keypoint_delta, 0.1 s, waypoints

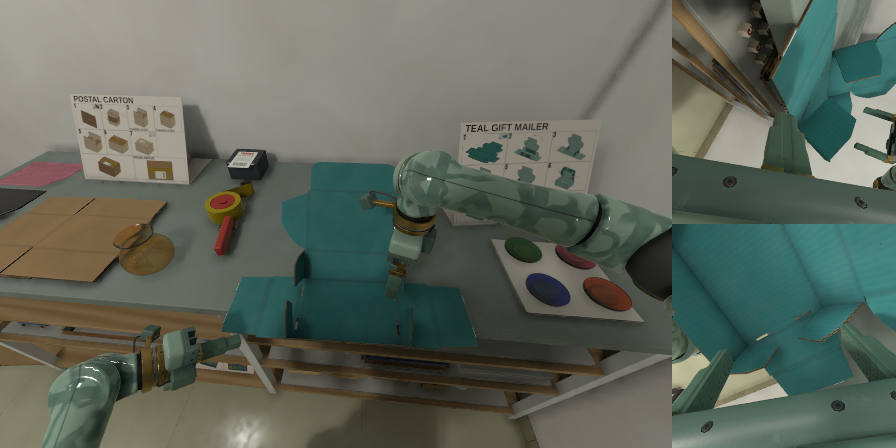R 123 415 307, -4 100 -4, 35 5 93, 110. L -210 533 210, 76 44 48, 37 -90 23, 0. Base. Head 5 43. Camera 1389, 0 69 73, 100 0 0

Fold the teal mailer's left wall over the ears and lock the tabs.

R521515515542496479469502504 L500500501501500497501500497 B500500500 E502501
